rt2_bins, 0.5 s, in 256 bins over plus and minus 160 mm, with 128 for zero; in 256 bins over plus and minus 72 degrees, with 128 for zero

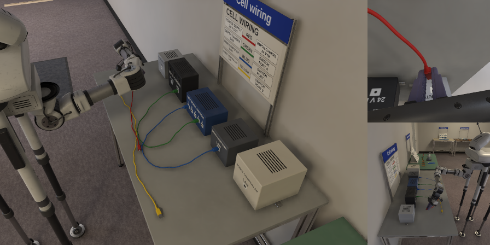R 730 430 77, 46 19 -87, -38 92 0, 12. Base. Camera 376 -1055 999, 29 70 -66, 92 -38 0

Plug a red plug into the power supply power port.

0 178 168 119 128 127 96 255 128 128 128
